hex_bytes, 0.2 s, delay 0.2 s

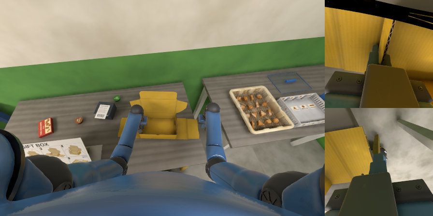R 281 847 382, 0 100 0, 100 0 -3, 0. L -148 871 385, 0 100 0, 100 0 -3, 6. Base. Camera 1668, 0 85 53, 100 0 0

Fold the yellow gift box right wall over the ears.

800800800800800800FF5800800800800800800FED800800800
